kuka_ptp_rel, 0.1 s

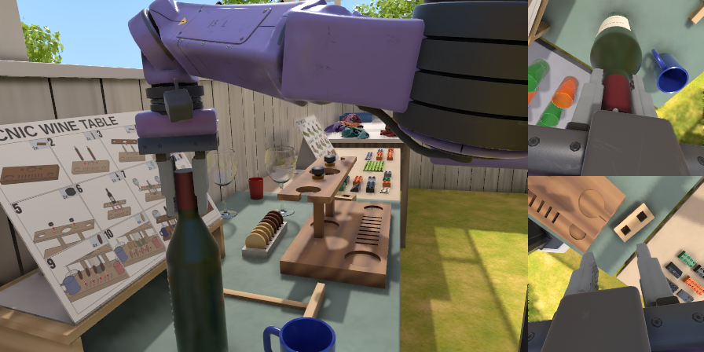R joints 154 73 45 117 -31 -105 13, 432 -296 1125, 11 18 -98, 86 -51 0, 44. L joints 134 99 56 115 -47 -126 7, 388 468 1013, 0 0 -100, -82 -58 0, 29. Torso joints 771. Base. Camera 68 790 1153, 51 -83 -24, -86 -51 -5

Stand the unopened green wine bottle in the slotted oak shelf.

R: PTP_REL {A1 0.12, A2 0.34, A3 -0.06, A4 0.08, A5 -0.03, A6 -0.21, A7 0.00}
L: PTP_REL {A1 0.36, A2 -1.60, A3 0.41, A4 0.34, A5 1.75, A6 -0.58, A7 -0.44}
L: GRIP(18.6)
